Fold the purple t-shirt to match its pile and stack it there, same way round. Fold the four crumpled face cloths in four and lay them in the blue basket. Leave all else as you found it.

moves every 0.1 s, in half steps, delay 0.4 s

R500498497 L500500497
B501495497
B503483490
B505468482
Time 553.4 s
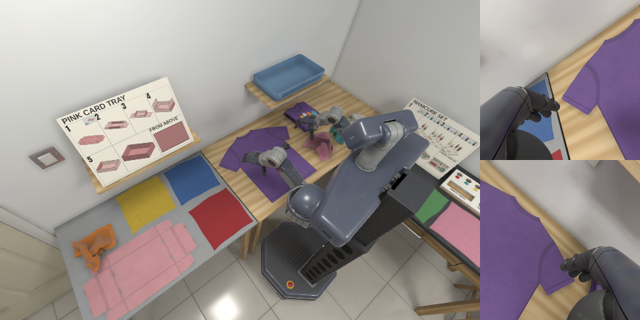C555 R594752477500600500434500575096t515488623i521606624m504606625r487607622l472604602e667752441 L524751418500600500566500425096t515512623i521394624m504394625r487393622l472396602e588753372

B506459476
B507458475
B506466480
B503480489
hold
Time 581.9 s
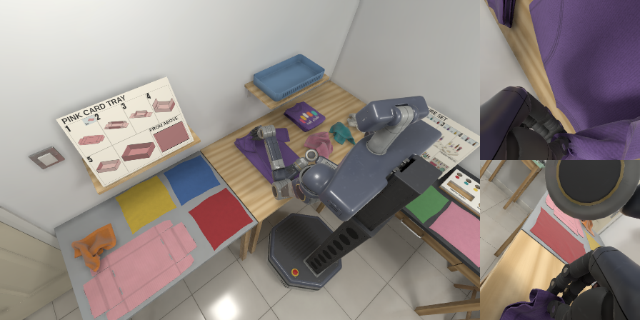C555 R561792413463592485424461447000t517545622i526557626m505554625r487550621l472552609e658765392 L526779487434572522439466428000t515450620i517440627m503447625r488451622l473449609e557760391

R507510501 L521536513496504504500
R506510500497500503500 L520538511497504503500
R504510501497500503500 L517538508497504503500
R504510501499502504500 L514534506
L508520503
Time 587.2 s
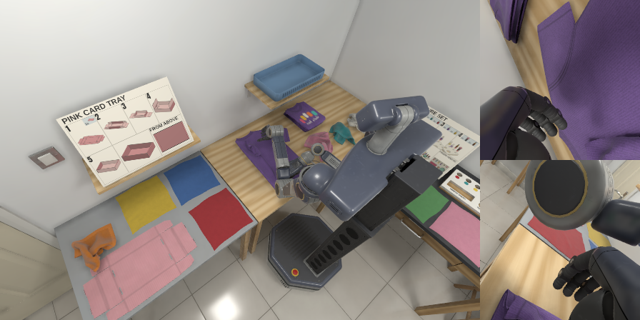C555 R568782418473596494418474449041t514519624i521575625m504575625r487576621l472578609e658765394 L539782492439576523439474425041t514481624i521425626m504425626r487424622l472423609e560760391

L500498500500500500500
hold
hold
hold
R500498497
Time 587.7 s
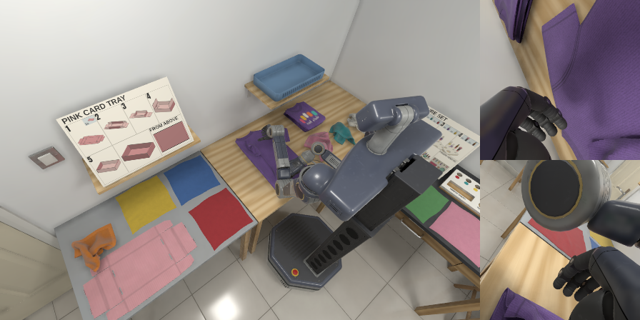C555 R568782418473596494418474449041t514519624i521575625m504575625r487576621l472578609e658766395 L539782492439576522440474424041t514481624i521425626m504425626r487424622l472423609e561760392

hold
R500500497
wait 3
R496504493504500493500 L490502487503504489500
R490506487508498486500 L477506477508508477500
R486508486510498482500 L470508473510508473500
R489510486510498482500 L469506475510510473500
R492512486510498482500 L470506476508510475500
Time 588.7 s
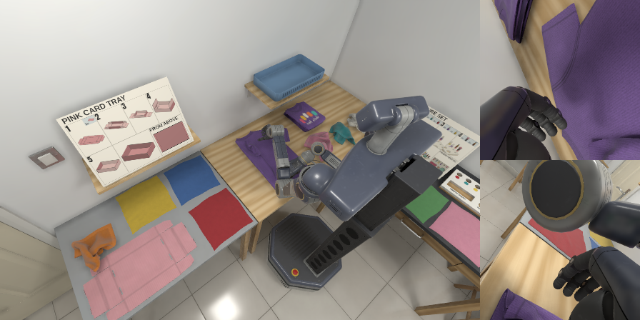C555 R567783417477597496417478449041t514519624i521575625m504575625r487576621l472578609e659766397 L538782491444579525437479425042t514481624i521425626m504425626r487424622l472423609e560760391

R492510486508500483500 L473506476508508475500
R490510487508500483500 L473508476508508475500
R487508484508498483500 L472508475508508475500
R486508483508498483500 L470508473508510475500
R487510484508500483500 L470508473510510473500
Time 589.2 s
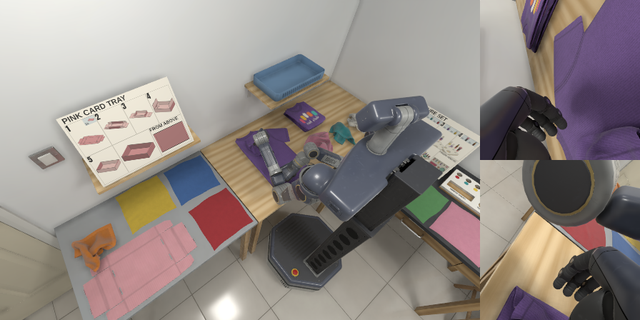C555 R565785414493600504416496446041t514519624i521575625m504575625r487576621l472578609e658768432 L531784485465587535429500430042t514481624i521425626m504425626r487424622l472423609e557762385

R489510486511500483500 L472508475510508473500
R490510487510498484500 L475508477508508475500
R497514492504498490500 L486512486504506484500
R504520499501500496500 L500520497
R507522501 L510524504500500500500
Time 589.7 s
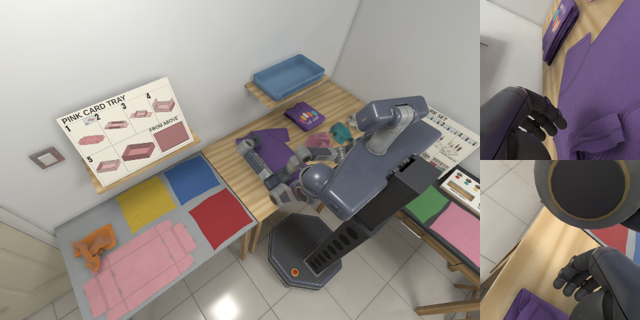C555 R561788411511598514418517446041t514519624i521575625m504575625r487576621l472578609e642762449 L523787478493589546426527438042t514481624i521425626m504425626r487424622l472423609e553762384

R508522503 L513524504
R507522504 L510524504
R506522503 L510522504
R508514506 L514514508
R513506507 L520506511
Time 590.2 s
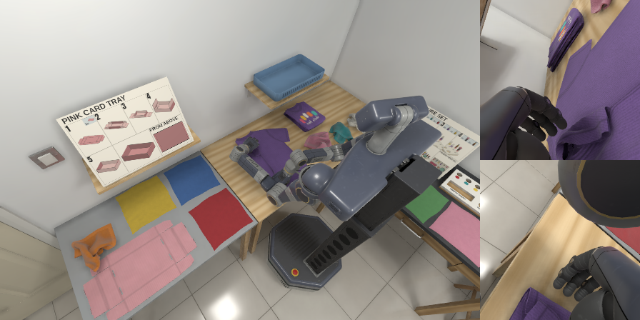C555 R562794411515598516418521446041t514519624i521575625m504575625r487576621l472578609e641762448 L524793478498588547427531439042t514481624i521425626m504425626r487424622l472423609e552762384

R516502507 L521500513
R516500507 L521498513
R514500508 L521500513
R514502508e516504499 L521500513e511500508
R517502508 L524500513
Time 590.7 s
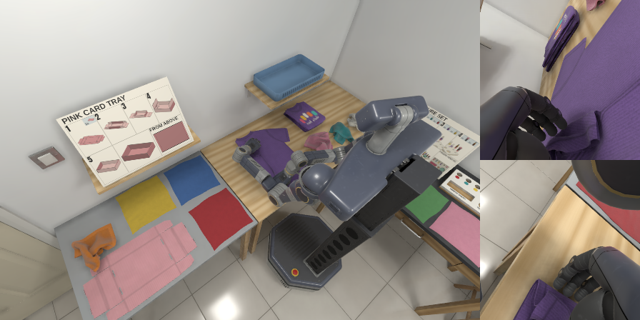C555 R565797413514598516418521446041t514519624i521575625m504575625r487576621l472578609e646764446 L528796481498588547427531439042t514481624i521425626m504425626r487424622l472423609e553762384

R518500510 L525498514
R518500510 L525498514
R517500508 L525498514
R517500508 L525498514
R518500510 L525498514
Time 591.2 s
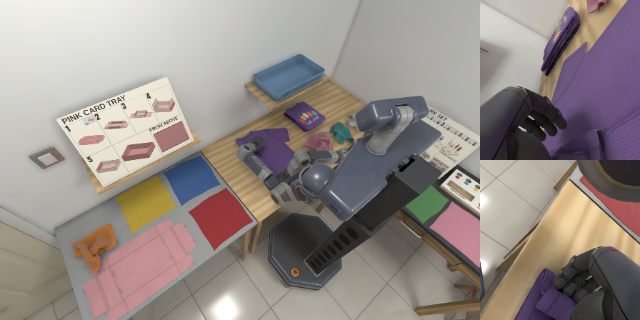C555 R568797415514598516418521446041t514519624i521575625m504575625r487576621l472578609e651765443 L533796485498588547427531439042t514481624i521425626m504425626r487424622l472423609e556762385

R520500508 L525498514
R518500510 L524498516
R518500510 L525498514
R518500510 L525498514
R518500510 L525498514
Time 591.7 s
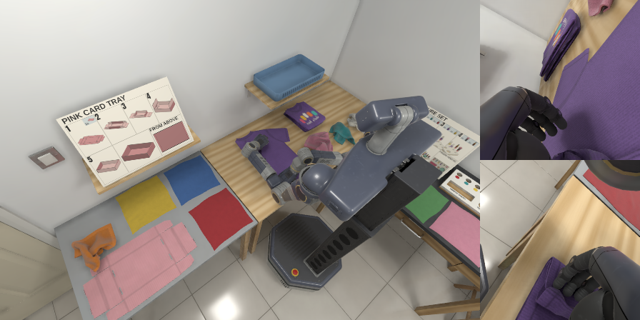C555 R573798418514598515418520446041t514519624i521575625m504575625r487576621l472578609e657767438 L540796489498588547427531439042t514481624i521425626m504425626r487424622l472423609e557762386

R518500510 L525498514
R517498508 L525498514
R517498508 L525500514
R518500510 L525500514
R518500510e520494517 L524496513
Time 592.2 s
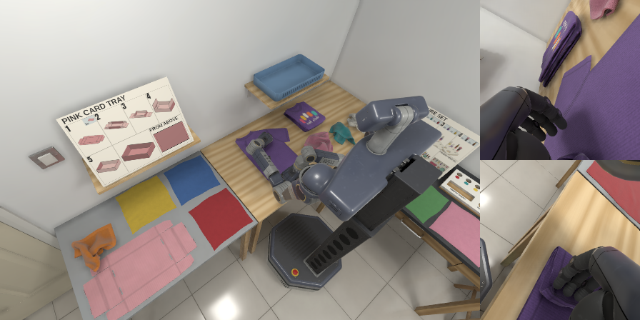C555 R578798421514598516418521446041t514519624i521575625m504575625r487576621l472578609e662768432 L546796494498588547427531439042t514481624i521425626m504425626r487424622l472423609e559762387

R514488506e510498504 L517484506
R510474501e496502493 L510472499
R506466500 L506466494
R506466500 L506464494
R507468501 L506466494
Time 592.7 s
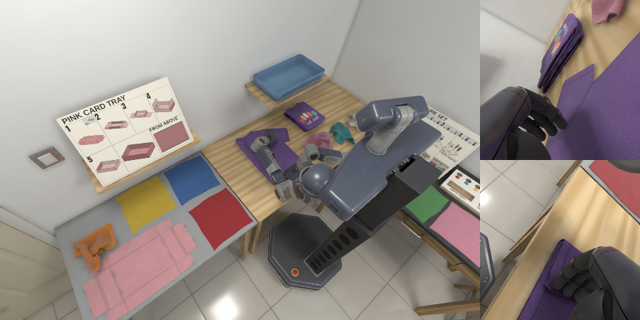C555 R582796424514598516418521446041t514519624i521575625m504575625r487576621l472578609e666767436 L553794497498588547427531439042t514481624i521425626m504425626r487424622l472423609e560761389

R506468503 L506466494
R504466501 L507466493
R506468500 L506466494
R506480500 L504478496
hold
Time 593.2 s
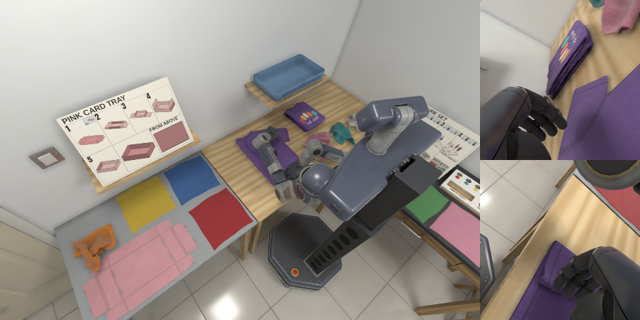C555 R583787425514598516418521446041t514519624i521575625m504575625r487576621l472578609e663768433 L554786496498588547427531439042t514481625i521425626m504425626r487424622l472423609e560761389

hold
hold
hold
hold
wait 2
R513500521500502503500i500499500 L497518492500496500500
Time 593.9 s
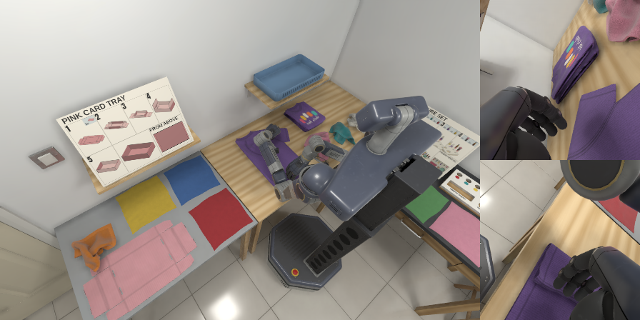C555 R584783425514598516418521446041t514519624i521575625m504575625r487576621l472578609e661767436 L555781496498588547427531439042t514481624i521425626m504425626r487424622l472423609e560761389

R524498544500504506500t501500500i500501500r500499500 L492538483500492500500
R531498551501506507500i500499500l500499500 L492544480500492500500
R531498551501506507500i500501500 L492542483501492501500
R531498551500506506500t500505500i500498500m500499500 L493536490500494500500
R528498551500506506500t500501500 L497526497
R528498551501508504500t500504500 L500520500
R530498550501506504500t500499500r500499500 L499520501
